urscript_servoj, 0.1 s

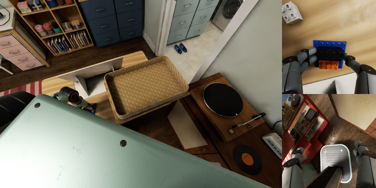R joints -42 2 81 69 -22 36, 170 -175 765, 48 34 -81, 0 -92 -39, 126, tips 0 -75 146, 12 74 147, -12 74 147. L joints -33 51 93 50 -58 -66, 248 494 875, 1 -1 -100, -37 93 -2, 65, tips 0 42 145, 12 -40 146, -12 -40 146. Torso joints 926. Base. Camera 110 25 1669, 44 17 -88, 37 -93 0
servoj([-0.7292, 0.0422, 1.4222, 1.2060, -0.3833, 0.6366]) # right
rq_move(0) # right
set_thumb([0.000, -0.075, 0.146]) # right
set_index([0.012, 0.074, 0.147]) # right
set_middle([-0.012, 0.074, 0.147]) # right
servoj([-0.5750, 0.8843, 1.6255, 0.8709, -1.0194, -1.1529]) # left
rq_move(123) # left
set_thumb([0.000, 0.042, 0.145]) # left
set_index([0.012, -0.040, 0.146]) # left
set_middle([-0.012, -0.040, 0.146]) # left
set_torso([0.926])
set_base([0.000, 0.000, 0.0000])

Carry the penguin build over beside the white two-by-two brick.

rq_move(111) # left
set_thumb([0.000, 0.045, 0.145]) # left
set_index([0.012, -0.044, 0.146]) # left
set_middle([-0.012, -0.044, 0.146]) # left
